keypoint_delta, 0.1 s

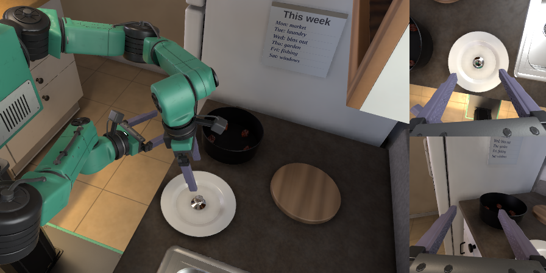R -60 636 638, 69 16 71, 72 0 -70, 80. L 26 621 469, 24 97 -2, -7 0 -100, 80. Camera 769, 6 73 68, 100 -8 0

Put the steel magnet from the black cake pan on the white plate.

done
